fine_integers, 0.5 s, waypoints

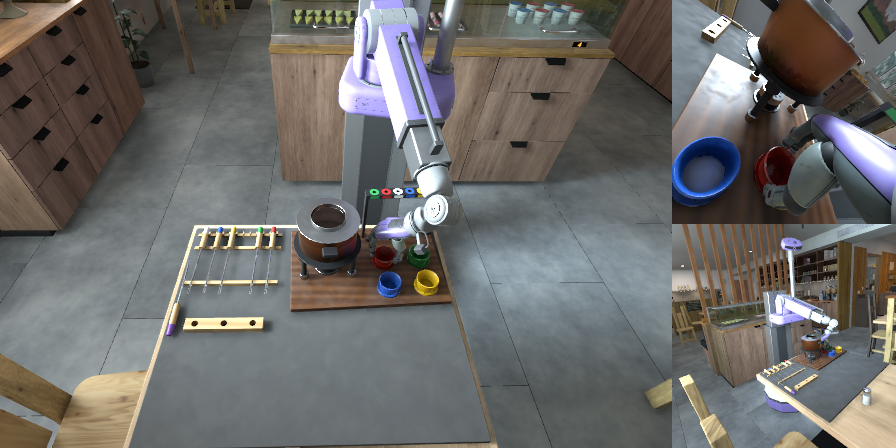R 528 80 60, 0 -1 -100, -26 -97 1, 45, tips 15 15 122, 24 75 123, 7 74 123, -7 29 64, -17 31 57. Base. Camera 1182 55 841, -68 -11 -72, -19 98 3
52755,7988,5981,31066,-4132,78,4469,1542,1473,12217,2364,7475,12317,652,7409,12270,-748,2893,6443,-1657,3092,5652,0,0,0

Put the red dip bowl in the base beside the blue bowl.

52794,7985,5946,31061,-4137,78,4882,1511,1220,12236,2374,7735,12325,648,7608,12302,-735,2886,6374,-1610,3090,5721,-3,3,0
